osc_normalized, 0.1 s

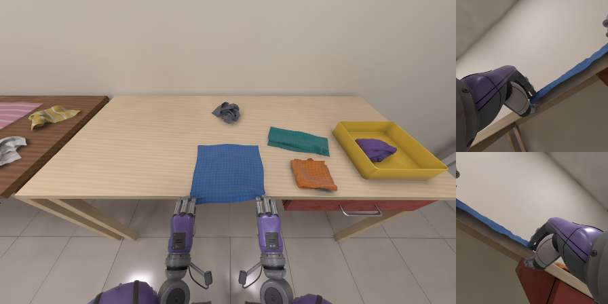R 381 -104 793, 90 0 -44, 44 0 90, 28, tips 15 25 124, 21 68 125, 4 68 125, -13 69 121. L 380 118 794, 90 1 -44, -44 0 -90, 22, tips 15 -28 125, 21 -65 126, 4 -66 126, -13 -66 122. Base. Head 0 48. Camera 172 0 1291, 67 0 -74, 0 -100 0

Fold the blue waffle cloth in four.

[0.016, 0.000, -0.005, 0.000, -0.007, 0.000, 0.22, 0.000, -0.006, 0.000, 0.000, 0.007, 0.000, 0.000, 0.007, 0.000, 0.000, 0.007, 0.000, 0.015, 0.000, -0.008, 0.002, -0.007, 0.000, 0.36, 0.000, 0.006, 0.000, 0.000, -0.006, 0.000, 0.000, 0.000, 0.000, 0.000, -0.007, 0.000, 0.000, 0.000, 0.000, 0.000, 0.000]
